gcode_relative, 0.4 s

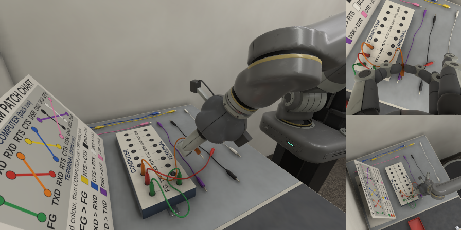R 601 143 933, 20 -51 -84, -90 -43 5, 4, tips 0 -16 159, 30 108 170, 0 11 159, -30 94 176. Base. Camera 766 480 1213, -26 -85 -46, -96 29 1

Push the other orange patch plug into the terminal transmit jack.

G91 G1 X41.7 Y5.4 Z2.6 A-20.8 B-10.6 C1.9 S0.0
